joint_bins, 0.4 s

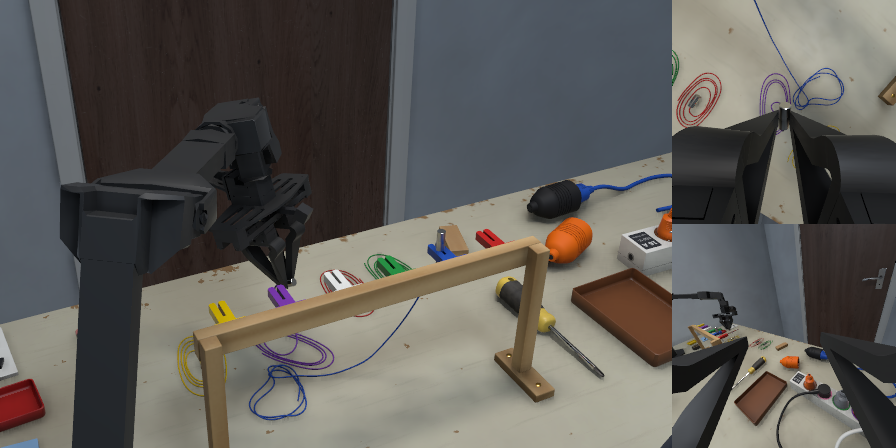R joints -70 -32 137 78 111 78, 268 -500 317, 72 69 -10, 68 -73 -10, 66. L joints 32 26 74 13 85 67, 427 183 121, -19 -15 -97, -60 80 -1, 9. Camera -404 472 739, 78 -34 -53, -39 -92 1

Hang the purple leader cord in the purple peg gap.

128 128 128 128 128 128 255 106 130 114 175 168 113 25
